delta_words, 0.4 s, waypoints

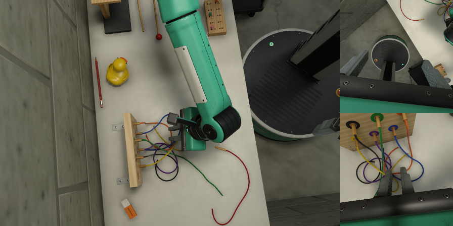R 5 866 89, -52 85 -3, -4 1 100, 17. L 313 540 25, 0 100 0, -79 0 62, 110. Camera 964, -1 99 17, 100 1 0

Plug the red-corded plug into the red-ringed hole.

R right 158 down 32 near 41 cw 19 tipright 1 L right 1 near 1 tipaway 0
